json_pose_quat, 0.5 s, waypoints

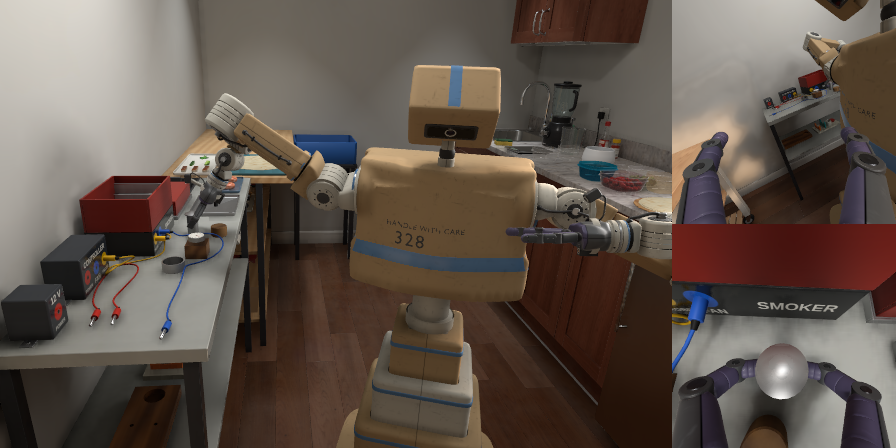R -55 -726 29, 17 -50 -85, -94 -34 1, 29, tips 0 -26 130, 0 20 131. L 258 151 215, 7 -99 -7, -96 -5 -27, 126, tips 0 75 146, 0 -74 147. Base. Camera 1151 4 525, -92 -22 -34, -24 97 3
{"right": {"position": [-0.055, -0.726, 0.029], "rotation": [0.161, 0.787, -0.552, 0.223], "gripper": 0.029, "thumb": [0.000, -0.026, 0.130], "index": [0.000, 0.020, 0.131]}, "left": {"position": [0.258, 0.151, 0.215], "rotation": [0.392, 0.464, -0.567, 0.557], "gripper": 0.126, "thumb": [0.000, 0.075, 0.146], "index": [0.000, -0.074, 0.147]}, "base": [0.000, 0.000, 0.000]}

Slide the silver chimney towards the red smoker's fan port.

{"right": {"position": [-0.050, -0.725, 0.029], "gripper": 0.011, "thumb": [0.000, -0.015, 0.127], "index": [0.000, 0.007, 0.125]}}
